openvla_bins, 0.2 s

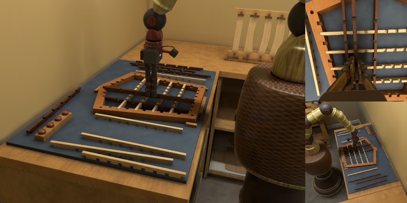R -3 -41 1171, -4 90 42, 27 -40 88, 9. Base. Camera 537, 4 -90 -42

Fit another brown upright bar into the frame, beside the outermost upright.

128 129 128 128 128 128 0 128 128 128
